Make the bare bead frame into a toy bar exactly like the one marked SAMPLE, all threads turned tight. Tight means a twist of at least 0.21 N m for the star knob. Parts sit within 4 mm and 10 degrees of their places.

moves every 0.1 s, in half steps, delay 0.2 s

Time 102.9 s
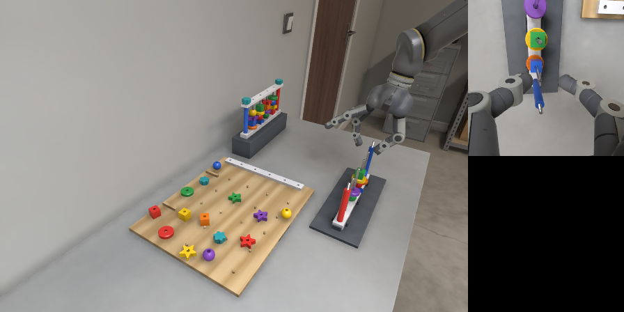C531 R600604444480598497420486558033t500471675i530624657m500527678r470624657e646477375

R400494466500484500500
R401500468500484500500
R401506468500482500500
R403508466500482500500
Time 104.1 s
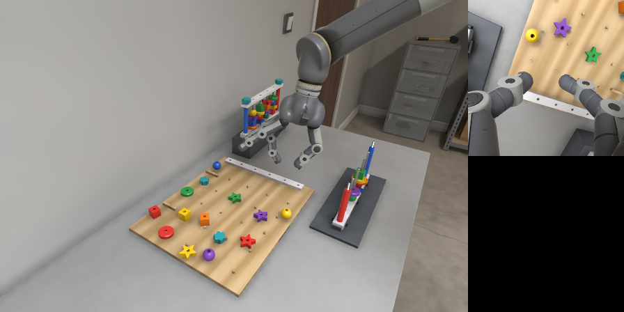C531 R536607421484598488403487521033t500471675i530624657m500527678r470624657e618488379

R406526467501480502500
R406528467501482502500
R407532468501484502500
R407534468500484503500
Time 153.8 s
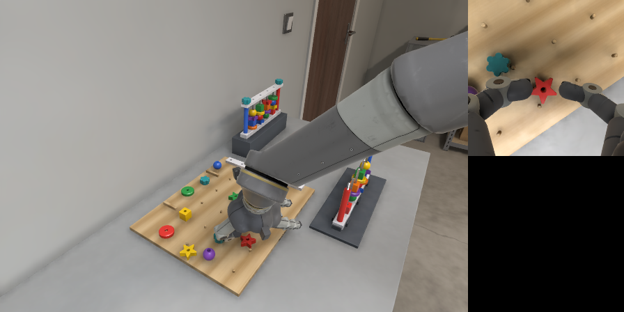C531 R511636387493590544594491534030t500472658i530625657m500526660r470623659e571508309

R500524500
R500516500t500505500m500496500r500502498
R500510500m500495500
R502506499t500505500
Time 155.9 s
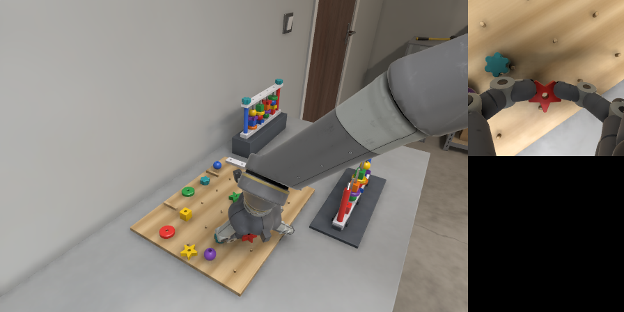C531 R511636387493590544594491534020t500476658i530604672m500519660r470608671e571509309

R556414527500518500500e543444497
R566422533499518498500m500497499r500505496e543448500
R574430536500520497500t500503499i500499500m500496499r500505496e541454504
R578438538502522499500i500498501r500504497
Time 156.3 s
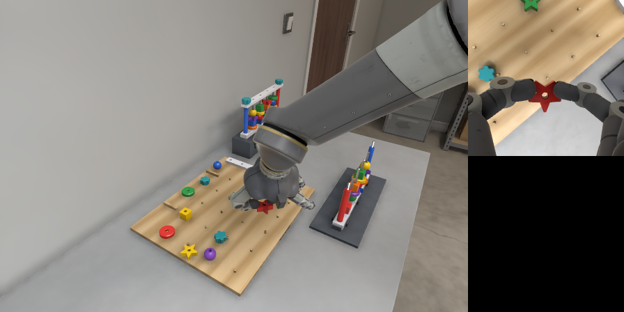C531 R520619391497590544597492524020t500476658i530608669m500519660r470610669e580496309

R582444540502522499500i500496502m500495498r500503498
R586452542500522497500t500503499i500495503r500502498
R589458543499522498500i500495503r500501499
R590464544499522498500i500496502
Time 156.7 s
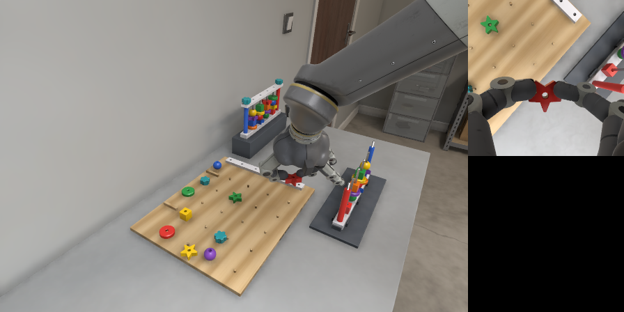C531 R540603401505590544599492507019t500476658i530606671m500519660r470611668e590485310

R593470544502522499500
R594480546502522499500
R594488546500520497500
R595502548500520497500
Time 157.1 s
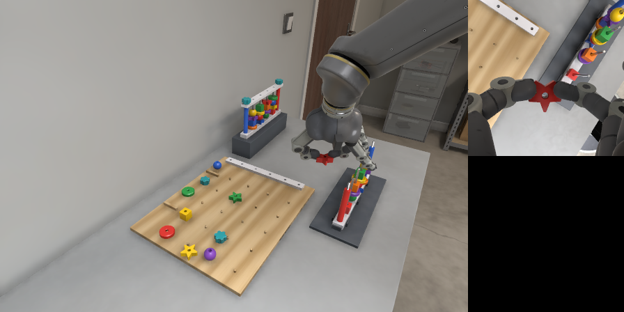C531 R560596410512590543599492490019t500476658i530601673m500519660r470607671e597479312

R593518544500520500500t500502499i500503499m500497499r500506496e503496533
R582542540500518500500i500506497r500508495e488508540
R567560531502516499500i500506496r500508494e469522539
R540562519502510499500i500505497e465526533
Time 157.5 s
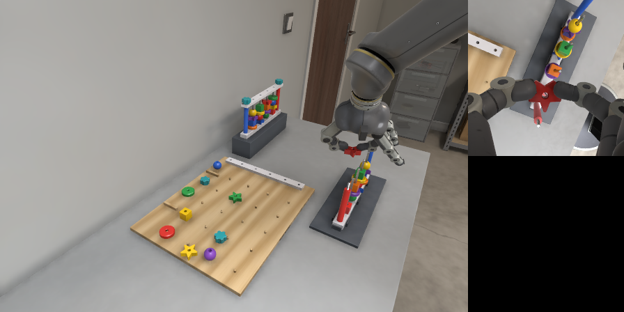C531 R581598421518590540596491475019t500476658i530603672m500519660r470609670e600477319

R516552508500504500500
R506530501500502500500m500496498
Rt500503499i500499501
Ri500498501r500503498
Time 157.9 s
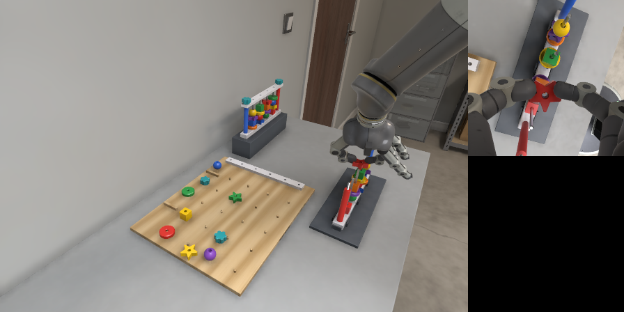C531 R589610424522590539595491469020t500476658i530609669m500519660r470612668e593482326

Ri500499500m500497499r500504497
Rt500502499i500501499
hold
Ri500502499r500503498
hold
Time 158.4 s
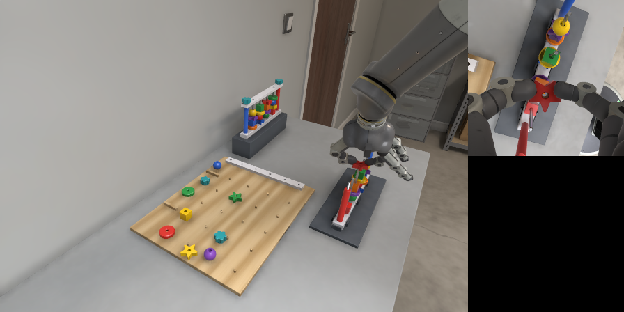C531 R589611424522590539595491469019t500476658i530608669m500519660r470613666e592482326

hold
R501502502500502500500
R501504502500506500500
hold
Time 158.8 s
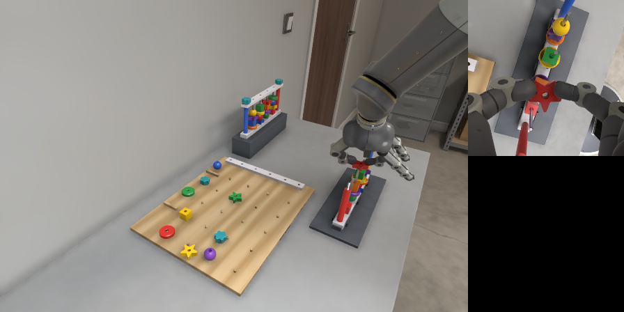C531 R589611424522590539594491468019t500476658i530610668m500519660r470616665e592482326

R500504500
R500504500
R500504500
R500506500
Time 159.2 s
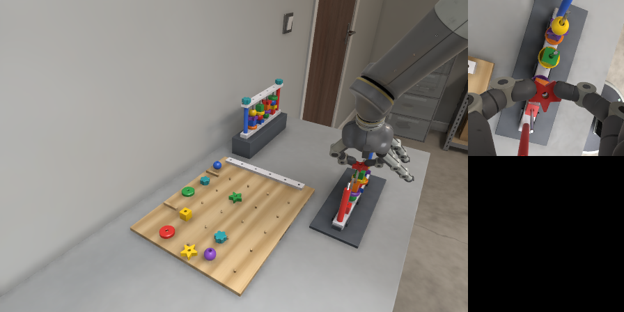C531 R589612424523590538594491466019t500476658i530610668m500519660r470616664e591483327

R500508500
R500510500
R500512500
R500524500
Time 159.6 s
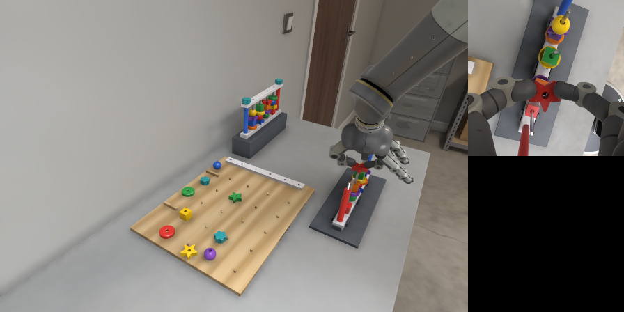C531 R589613424523590538594491466019t500476658i530610668m500519660r470616664e590484327

R500540500
R500544500
R500536500
R500522500t500501500m500499500
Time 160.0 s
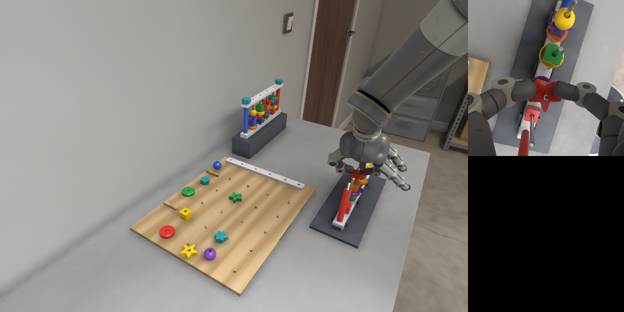C531 R589620424523590538594491466019t500476658i530610668m500519660r470616664e587487329

Rt500499500m500501500
Rt500498500m500502500
Rt500496500m500503500
R500500500t500495500m500505500
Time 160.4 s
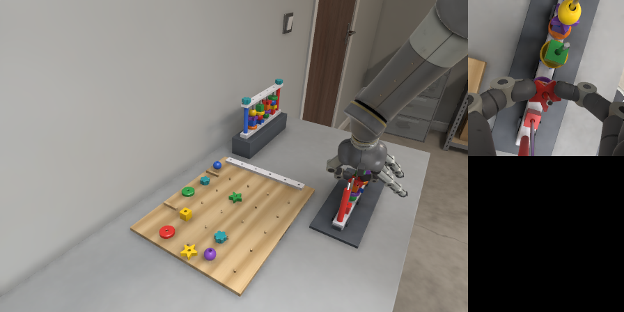C531 R589624425523590538594491466021t500476658i530610668m500520661r470616664e585490331

Rt500497500i500507495m500505500r500504497
Ri500511492r500506495
Ri500511492r500506494
R500496500i500508494r500505496
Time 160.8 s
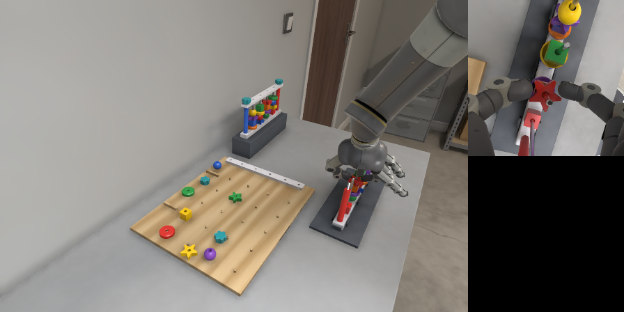C531 R589624424523590538594491466030t500472658i530613666m500525661r470618663e585490331

R500478500i500504496r500505496
R499454498t500501500i500502498m500499500
R491432495500498500500i500503497r500503497
R481424492500496500500
